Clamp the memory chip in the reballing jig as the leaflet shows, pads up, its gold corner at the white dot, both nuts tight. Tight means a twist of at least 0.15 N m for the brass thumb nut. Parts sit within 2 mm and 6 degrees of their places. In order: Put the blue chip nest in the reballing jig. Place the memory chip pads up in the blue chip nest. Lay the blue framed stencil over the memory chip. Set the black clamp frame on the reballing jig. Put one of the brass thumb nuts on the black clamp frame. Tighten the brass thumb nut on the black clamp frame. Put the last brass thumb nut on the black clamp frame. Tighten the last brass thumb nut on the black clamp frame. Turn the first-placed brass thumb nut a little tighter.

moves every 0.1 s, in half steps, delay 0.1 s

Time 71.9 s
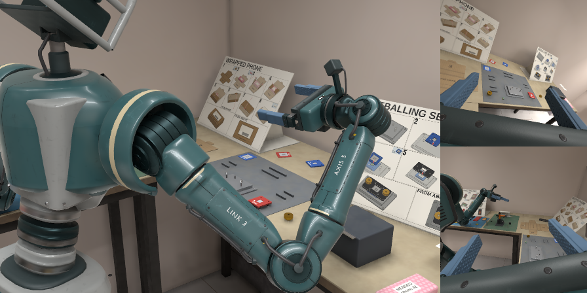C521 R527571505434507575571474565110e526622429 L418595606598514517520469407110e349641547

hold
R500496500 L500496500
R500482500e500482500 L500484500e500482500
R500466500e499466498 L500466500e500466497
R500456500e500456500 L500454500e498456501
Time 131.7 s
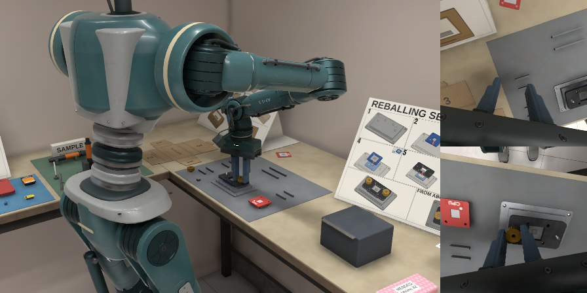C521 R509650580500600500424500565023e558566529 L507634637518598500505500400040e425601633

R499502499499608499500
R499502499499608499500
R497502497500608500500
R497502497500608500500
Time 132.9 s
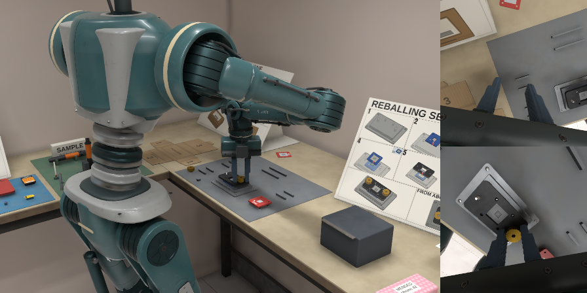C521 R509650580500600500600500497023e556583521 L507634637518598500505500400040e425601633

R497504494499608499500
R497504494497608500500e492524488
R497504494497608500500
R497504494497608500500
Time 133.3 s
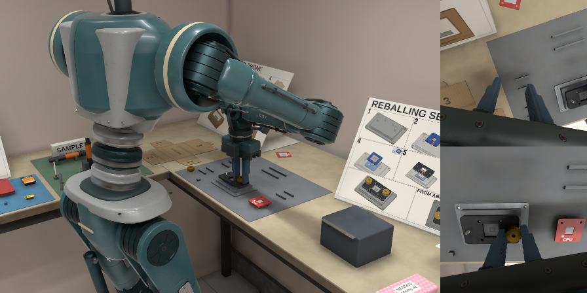C521 R509650580500600501557501418023e554590518 L507634637518598500505500400040e425601633

R497504494499608499500
R499504493497608497500
R497504491497586500500
R497504491497544500500
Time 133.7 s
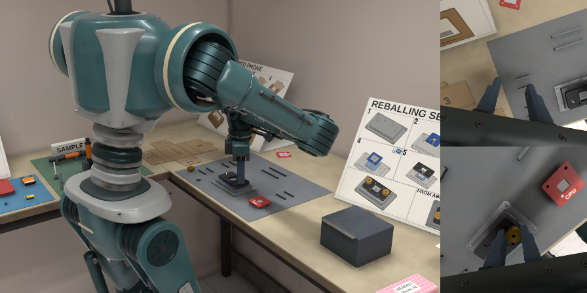C521 R510650581500600501488502401023e551595516 L507634637518598500505500400040e425601633

hold
hold
R499502496496500501510
R501500499496492501506
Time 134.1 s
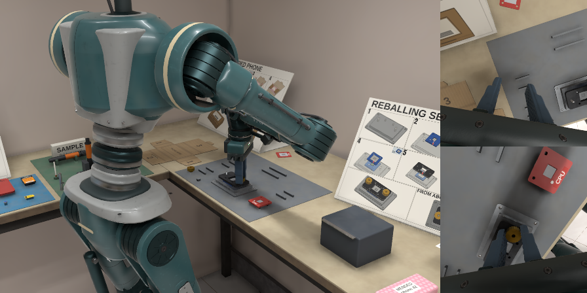C521 R510650581500600501469502405023e550597515 L507634637518598500505500400040e425601633

R501498501499454501500
R503498503501414501500
R501500501500396503500
R500500500500392503500
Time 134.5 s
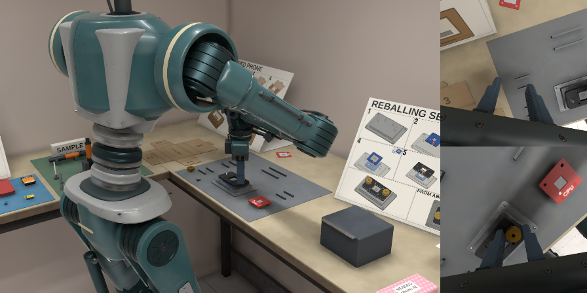C521 R510650581500600500504500400029e551594516 L507634637518598501505500400040e425601633

R501498501501392501500
R501498501501392501500e515466513
R500500500500392503500
R501500501500394503500
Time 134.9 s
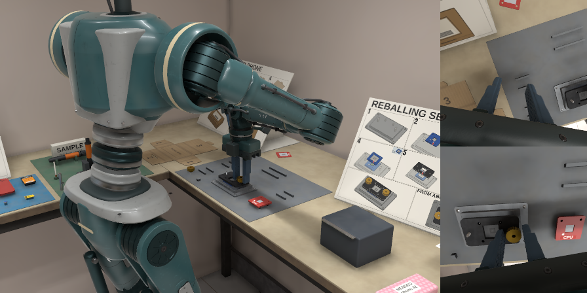C521 R510650580500600500576500436029e555587519 L507634637518598501505500400040e425601633

R501498501501394501500
R500498500501392501500
R500500500500392503500
R500500503500392503500e507470516
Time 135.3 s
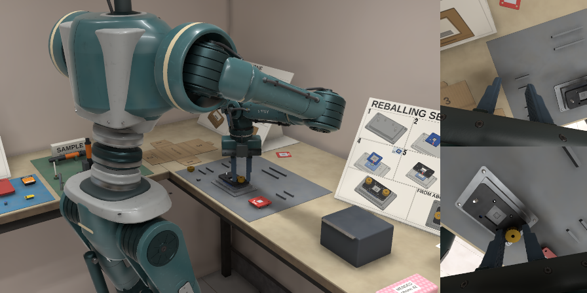C521 R510650580500600500597500523029e557580522 L507634637518598501505500400040e425601633

R500500500501392501500
R500498500501392501500
R500498500501392501500
R500500503501392501500
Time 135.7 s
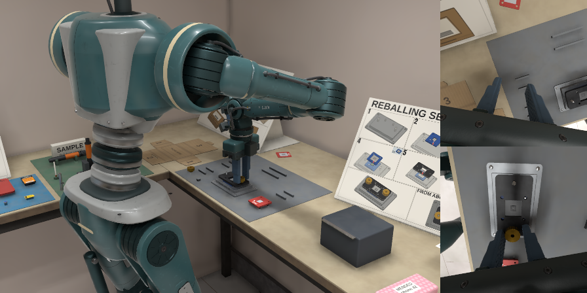C521 R510650580500600500548500587029e558574525 L507634637518598501505500400040e425601633

R499500501499392501500
R500498500499394501500
R501500501501394501500e501472513
R500500500501392501500
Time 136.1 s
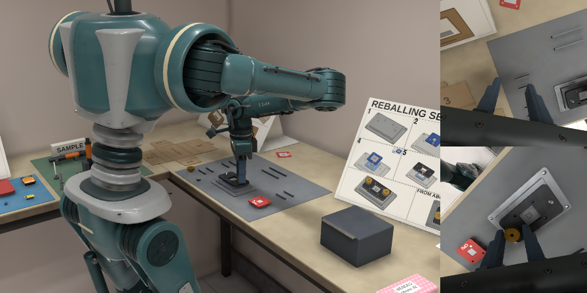C521 R510650580500600500469500595029e558569528 L507634637518598501505500400040e425601633

R500498500501392501500
R499498501501392501500
R499500501500392500500
R501500501500392500500
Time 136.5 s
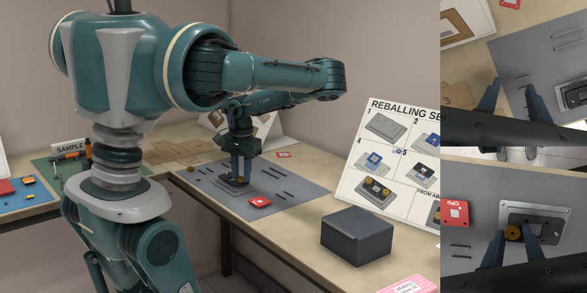C521 R510650580500600501409500540029e558564530 L507634637518598501505500400040e425601633

R501500501500392500500
R500500500500400500500
R500500500500438500500
hold
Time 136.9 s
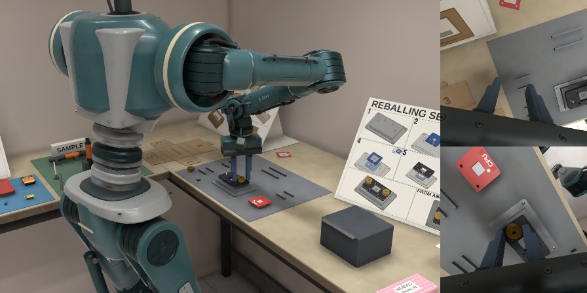C521 R510650580501600500406501466029e558561532 L507634637518598501505500400040e425601633

hold
R500498500500500500490
hold
hold
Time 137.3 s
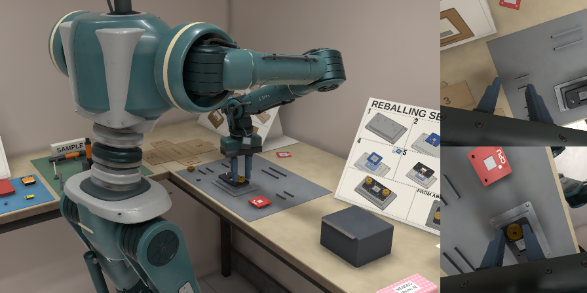C521 R510650580500600500407500463027e558561532 L507634637518598501505500400040e425601633

R504500502500502500500
R504500502500510500500
R504500502500546500495e500500500
R504500502499588499500
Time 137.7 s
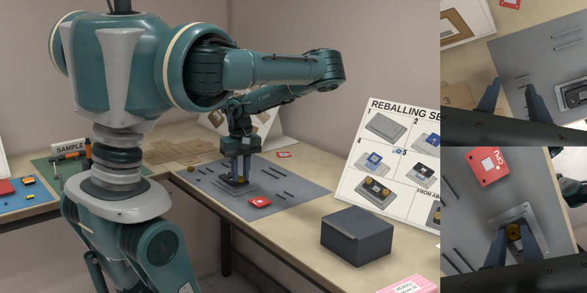C521 R509650580500600500406500465023e558561532 L507634637518598501505500400040e425601633

R504500502499606499500
R503500500500608497500
R501500501500608497500
R500500500499608499500
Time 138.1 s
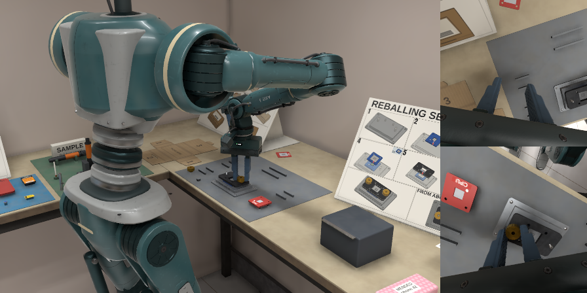C521 R510650580500600500407500537023e558564531 L507634637518598501505500400040e425601633

R499502501500608500500
R499502501500606500500
R499502501499608499500
R497502503500608497500
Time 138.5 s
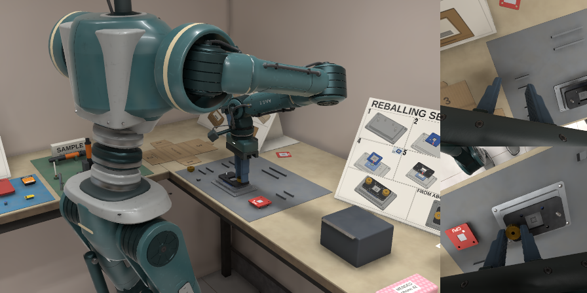C521 R510650580500600499474501597023e558570527 L507634637518598501505500400040e425601633

R497502503501608499500
R496502504501608499500
R496502504501606499500
R497502506501606499500
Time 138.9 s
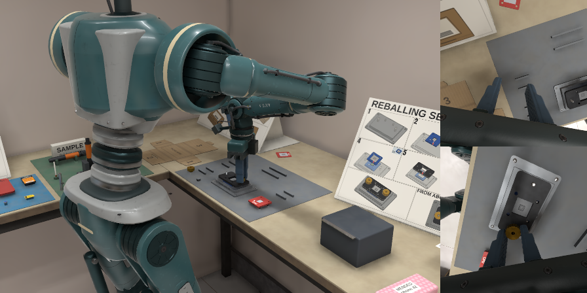C521 R510649580501600499545501589023e558574525 L507634637518598501505500400040e425601633

R497502506501608499500
R498502507501608499500
R498502507503608497500
R500504508503608497500
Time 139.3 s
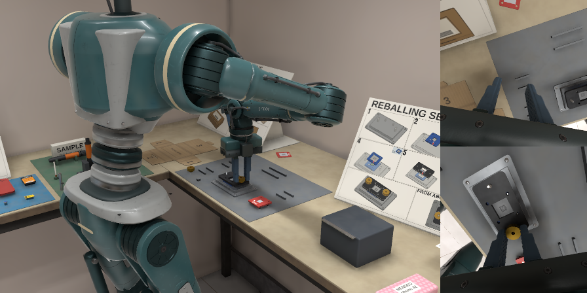C521 R510649579500600498596501527023e557580522 L507634637518598501505500400040e425601633

R501504507503608497500
R501504507502608496500
R503504506502608496500
R504504504502606496500
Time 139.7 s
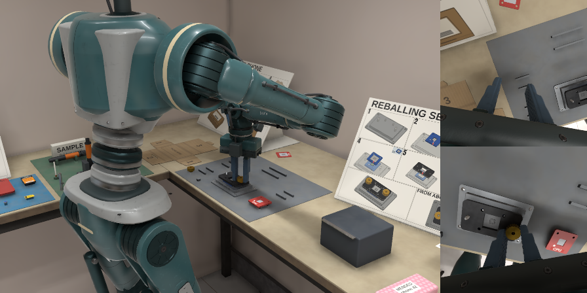C521 R509649580500600499579500439023e554588519 L507634637518598501505500400040e425601633

R504504504500606497500
R506504503500608497500
R506504503499608496500e486524491
R506504500499608496500
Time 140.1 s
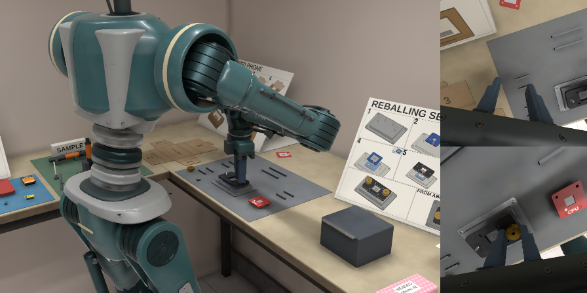C521 R509649580499600500519501402023e552593517 L507634637518598501505500400040e425601633

R506504500499608496500
R504504499499600496500
R506504497497562497500
R504504496499522499500
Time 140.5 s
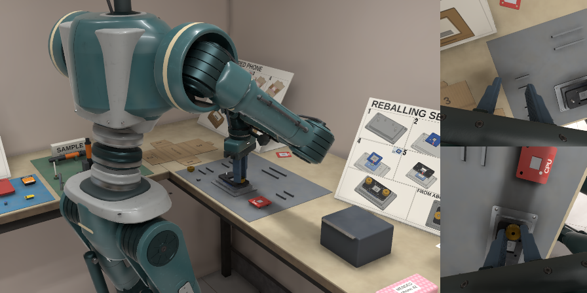C521 R509649581500600501438500421023e548600515 L507634637518598500505500400040e425601633

hold
hold
R500500500500500500500
hold
hold
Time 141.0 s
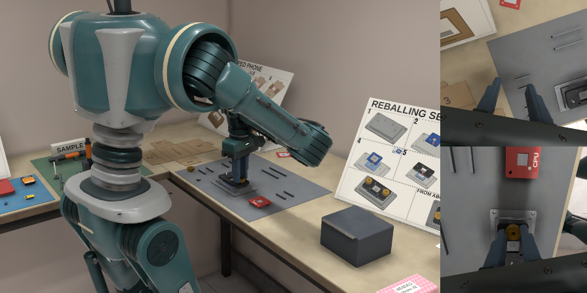C521 R509649581499600501434500425023e548600514 L507634637518598500505500400040e425601633

hold
R503502497499498499510
R504504496499492499507
R504504496500454500500
R500500500500412503500
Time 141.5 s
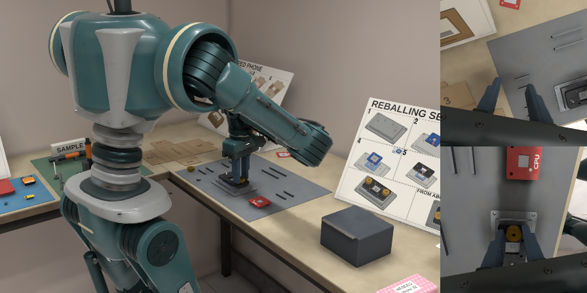C521 R510649581500600501436500423030e548600514 L507634637518598501505500400040e425601633

R499498501499396501500
R500500500501394501500
R500500500501394501500
R500498500500394503500
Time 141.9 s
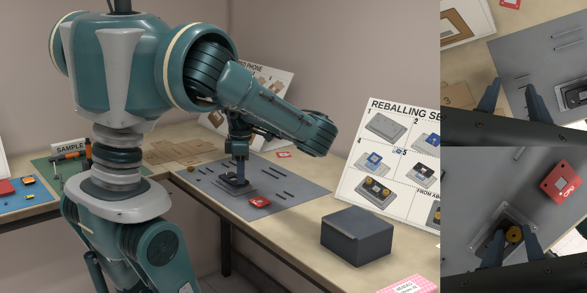C521 R510650580500600500515500401030e552593517 L507634637518598501505500400040e425601633

R500498503500394503500e515466516
R501500501501394501500
R500500500501394501500
R500498500500394503500
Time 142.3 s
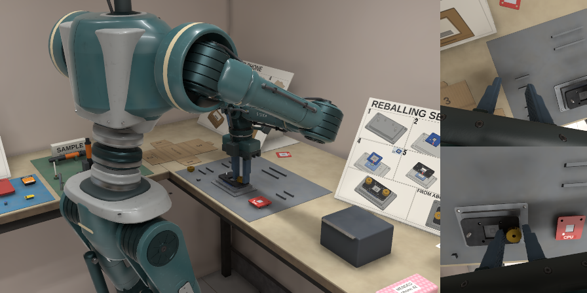C521 R510650580500600500582500443030e555586520 L507634637518598501505500400040e425601633

R500498500500392503500
R501500501501392501500
R501500501501394501500
R499498501500394503500e507470516
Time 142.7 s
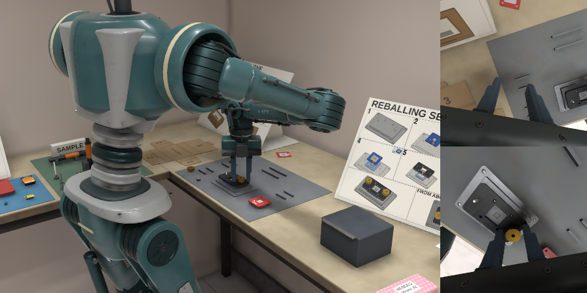C521 R510650580500600500599500512030e557582522 L507634637518598501505500400040e425601633

R499498501500394503500
R501500501501394501500
R500500500501394501500
R500500500501394501500
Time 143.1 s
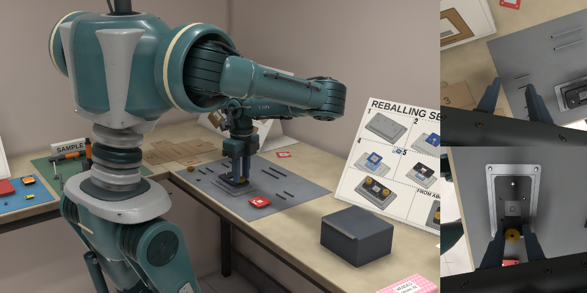C521 R510650581500600500559500581030e558576524 L507634637518598500505500400040e425601633

R500498500500392500500
R499498501500392500500e501472516
R500500500500394503500
R501500501500394503500
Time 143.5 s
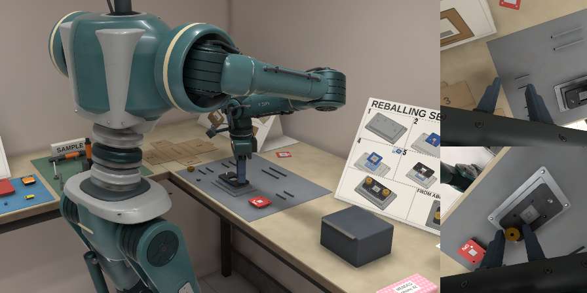C521 R510650580500600500471500596030e558569528 L507634637518598501505500400040e425601633

R501500501501392501500
R499500501500392500500
R499498501500394500500
R501498501501394501500e497474514
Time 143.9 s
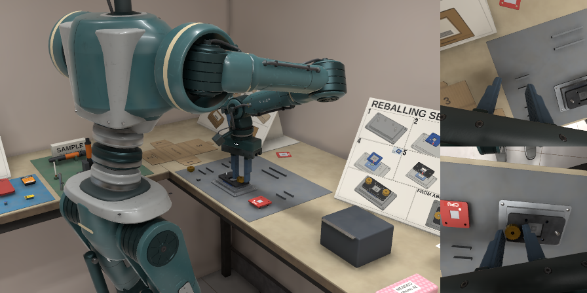C521 R510650580500600500415500552030e558566530 L507634637518598501505500400040e425601633

R500500500501394501500
R500500500500402500500
R500500500500438500500
hold
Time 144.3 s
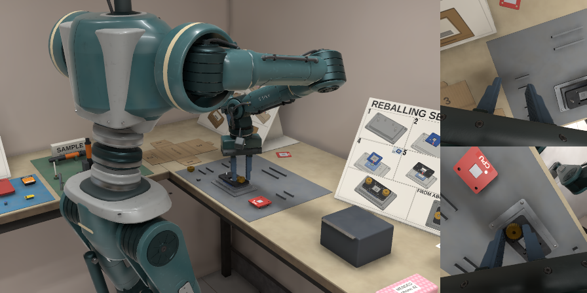C521 R510650580500600500403500476030e558561532 L507634637518598501505500400040e425601633

hold
R500500500500500500490
hold
hold
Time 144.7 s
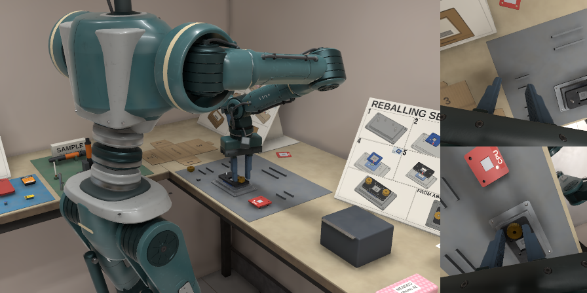C521 R509650580500600500406500467025e558561532 L507634637518598501505500400040e425601633

hold
R504500502500508500500
R504500502499548499495
R504500502499588499500
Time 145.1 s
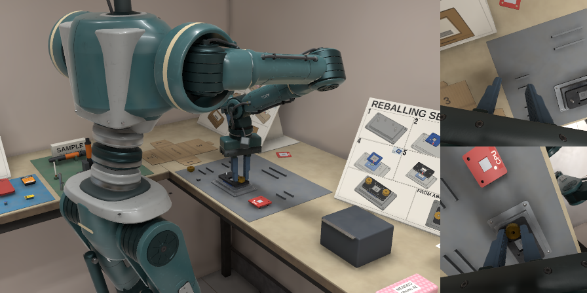C521 R509650580500600500405500468023e558561532 L507634637518598501505500400040e425601633

R503500500500604497500
R501500499500608497500
R500500500499608499500
R499500499500608500500
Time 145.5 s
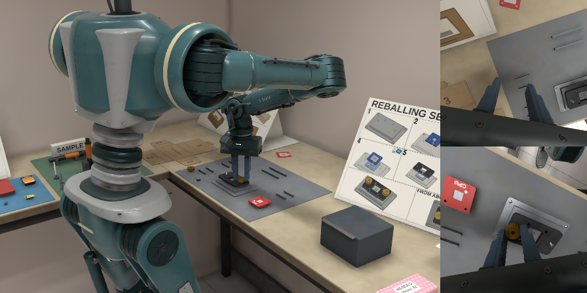C521 R510650580500600500409500541023e558565530 L507634637518598501505500400040e425601633

R497502500500608500500
R497502500500608500500
R496502501500606500500
R496502501500608500500
